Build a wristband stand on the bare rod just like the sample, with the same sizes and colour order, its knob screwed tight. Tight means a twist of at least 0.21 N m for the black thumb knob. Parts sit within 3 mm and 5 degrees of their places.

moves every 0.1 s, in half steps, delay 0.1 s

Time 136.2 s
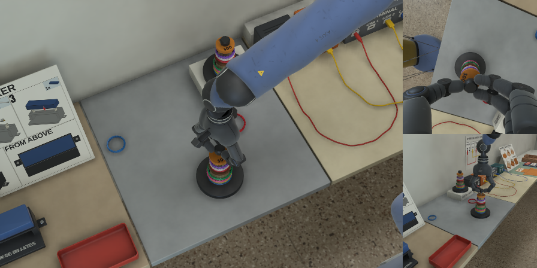C561 R500858432500600500434500576016t500478658i515517660m485517660e592708450

R498508496
R500508496
R501508497
R501506497
R499504498
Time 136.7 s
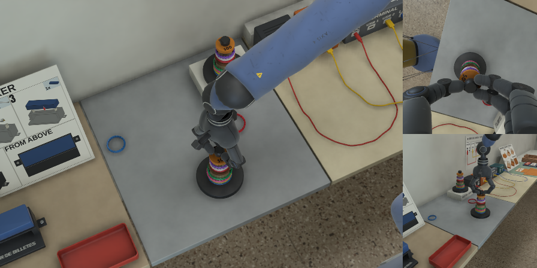C561 R500860432500600500434500576016t500478658i515517660m485517660e591709451

hold
R501498497
hold
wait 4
R499498498500542500500
R499498498500584500500
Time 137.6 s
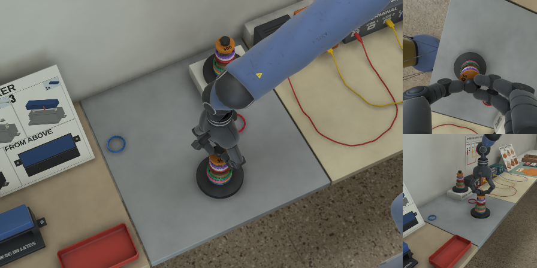C561 R500860432500600500437500577016t500478658i515517659m485517659e590710451

R499498498500600500500e505530533
R501498497500602500500
R499498498500602500500e503528530
R499498498500602500500
R501498497500602500500e503528530
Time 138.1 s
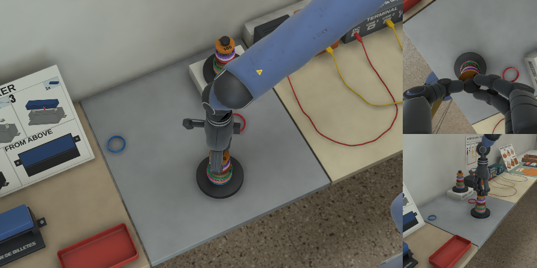C561 R500860432500600500524500597016t500478659i515517659m485517659e592716458

R501498497498600501500
R501498497498602501500e504530527
R502498499499602498500m500496499
R501498497499602498500
R501498497500602500500e502528523
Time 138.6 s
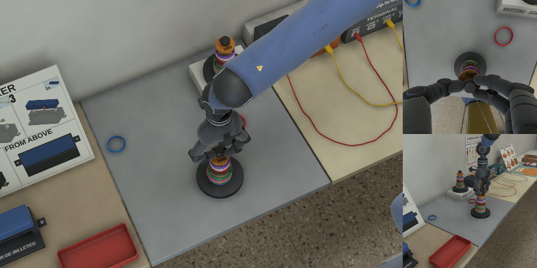C561 R500860432500600500592500539016t500477659i515516659m485516659e593723465

R501498497500602500500
R501498497500598500500
R501500497500598500500e501528520
R501498497499596498500
R501498497499598498500e500526518
